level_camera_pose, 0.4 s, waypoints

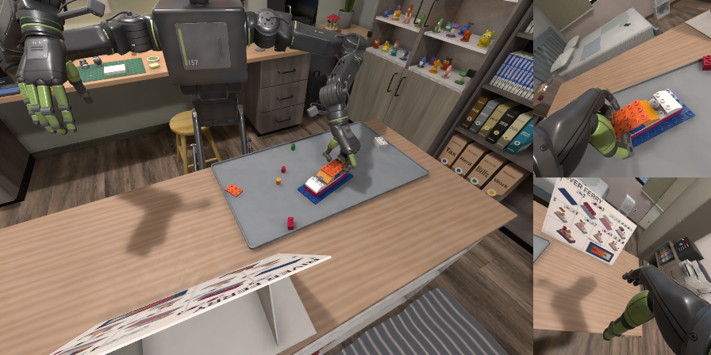R -396 275 463, 0 100 0, 17 0 -99, 96, tips 15 -12 123, 21 106 124, 4 106 125, -13 107 122, -28 104 102. L 231 531 579, -13 99 -10, -62 0 79, 30, tips 16 -16 107, 16 -79 108, 6 -45 63, -10 -43 56, -22 -42 51. Base. Camera 1390, 1 71 70, 100 -1 0
R401569366500600500517500401096t500500500i500500500m500500500r500500500l500500500 L558633395487599490438500579030t500500500i500500500m500500500r500500500l500500500 B500500500

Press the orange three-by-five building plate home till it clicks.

L558630394488599491439500579030t500501500i500500499m500501510r500502508l501503505
